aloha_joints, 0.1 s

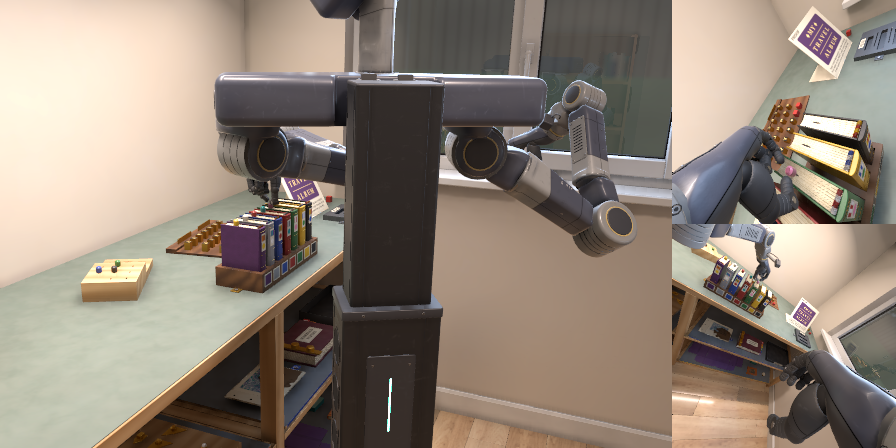R joints 99 63 -42 107 99 -105 -37, 324 -416 290, 14 0 -99, 78 62 11, 50, tips 15 14 124, 21 79 125, 4 79 125, -13 80 122, -27 82 109. L joints -53 76 81 85 -71 -59 -7, 606 163 166, 3 2 -100, -92 -39 -3, 11, tips 17 -28 106, 18 -63 108, 6 -45 63, -10 -43 56, -22 -42 50. Torso joints 632. Base. Camera -1059 224 590, 95 -14 -28, -14 -99 2
[-0.923, 1.328, 1.413, 1.478, -1.233, -1.027, -0.131, 0.11, 0.017, -0.028, 0.106, 0.018, -0.063, 0.108, 0.006, -0.045, 0.063, -0.010, -0.043, 0.056, -0.022, -0.042, 0.050, 1.727, 1.095, -0.737, 1.864, 1.729, -1.826, -0.642, 0.52, 0.015, 0.014, 0.124, 0.021, 0.079, 0.125, 0.004, 0.079, 0.125, -0.013, 0.080, 0.122, -0.027, 0.082, 0.109, 0.632, 0.000, 0.000, 0.000]

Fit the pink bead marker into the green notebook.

[-0.865, 1.348, 1.432, 1.565, -1.090, -1.076, -0.419, 0.11, 0.017, -0.029, 0.106, 0.017, -0.064, 0.108, 0.006, -0.044, 0.068, -0.010, -0.041, 0.060, -0.021, -0.040, 0.054, 1.726, 1.095, -0.738, 1.866, 1.728, -1.824, -0.640, 0.52, 0.015, 0.014, 0.124, 0.021, 0.080, 0.125, 0.004, 0.079, 0.125, -0.013, 0.080, 0.122, -0.027, 0.082, 0.109, 0.632, 0.000, 0.000, 0.000]
